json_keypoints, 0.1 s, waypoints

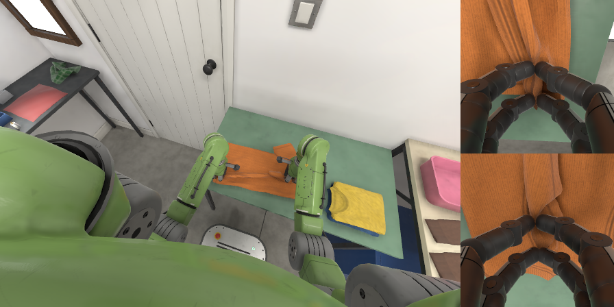R 452 -151 832, 0 0 -100, 100 1 0, 0, tips 18 -9 147, 18 6 148, -18 6 147, -18 -3 148. L 372 162 815, 0 0 -100, -100 -1 0, 0, tips 18 4 147, 18 -10 147, -18 -9 148, -18 6 148. Base. Camera 95 20 1563, 47 15 -87, 30 -95 0
{"right": {"points": [451.5, -151.0, 952.3, 441.6, -151.3, 832.3, 461.6, -151.1, 832.3], "thumb": [18.5, -9.2, 147.3], "index": [18.4, 6.4, 147.6], "middle": [-18.4, 5.7, 146.9], "ring": [-18.4, -3.4, 147.9]}, "left": {"points": [372.3, 161.6, 935.0, 362.3, 162.0, 815.0, 382.3, 162.1, 815.0], "thumb": [18.3, 4.4, 147.2], "index": [18.4, -9.8, 147.4], "middle": [-18.4, -9.0, 147.7], "ring": [-18.4, 6.2, 148.0]}, "base": [0.0, 0.0, 0.000]}

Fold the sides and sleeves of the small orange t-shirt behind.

{"right": {"points": [441.8, -152.1, 943.7, 431.0, -151.7, 823.8, 451.0, -151.6, 823.7], "thumb": [18.6, 21.2, 128.5], "index": [18.4, -34.2, 117.0], "middle": [-18.4, -32.5, 118.2], "ring": [-18.4, 37.5, 115.9]}, "left": {"points": [366.7, 161.5, 931.5, 355.7, 161.8, 811.6, 375.7, 161.9, 811.4], "thumb": [18.3, -25.1, 128.4], "index": [18.4, 31.8, 118.7], "middle": [-18.4, 32.5, 118.1], "ring": [-18.4, -34.6, 117.3]}, "base": [-0.1, 0.1, -0.001]}
